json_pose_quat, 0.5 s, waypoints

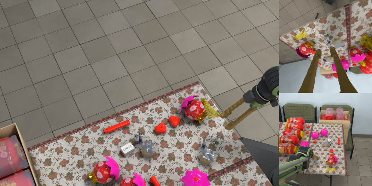R 367 176 137, 47 21 -85, -55 83 -10, 32. Camera 368 1065 1430, 21 -56 -80, -94 -34 -1
{"arm": {"position": [0.367, 0.176, 0.137], "rotation": [0.269, -0.289, 0.918, 0.032], "gripper": 0.032}}

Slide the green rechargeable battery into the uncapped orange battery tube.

{"arm": {"position": [0.360, 0.186, 0.085], "rotation": [0.245, -0.249, 0.934, 0.068]}}
